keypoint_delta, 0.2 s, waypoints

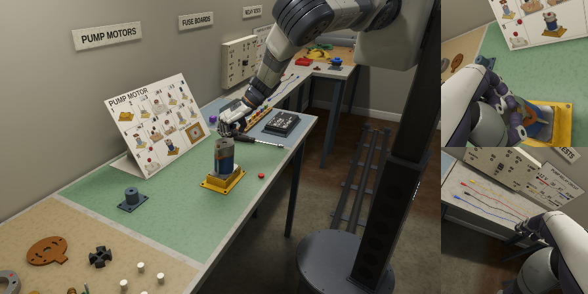R 712 111 1578, 0 100 0, -73 0 69, 96, tips 15 -12 123, 21 106 124, 4 106 125, -13 107 122, -28 104 102. L 35 462 910, -1 100 0, 100 1 10, 0, tips 18 -35 106, 19 -56 108, 6 -44 67, -10 -40 59, -21 -40 54. Camera 608, 0 48 88, 100 0 0

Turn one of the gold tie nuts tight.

R499500500 L498501501502500492503500508t501485492i503514491m500500498r500499498l500500499
